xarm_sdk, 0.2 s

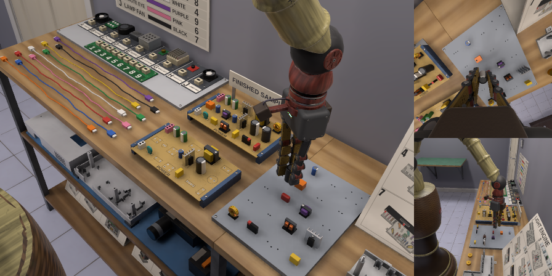R 616 -248 70, 0 0 -100, -59 -81 0, 20. Camera 45 -475 668, 60 46 -65, 62 -78 1
arm.set_servo_cartesian([615.8, -247.7, 70.0, -180.0, 0.1, -36.0])
arm.set_gripper_position(127)

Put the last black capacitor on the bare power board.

arm.set_servo_cartesian([602.9, -221.3, 70.1, -179.9, 0.1, -14.5])
arm.set_gripper_position(65)
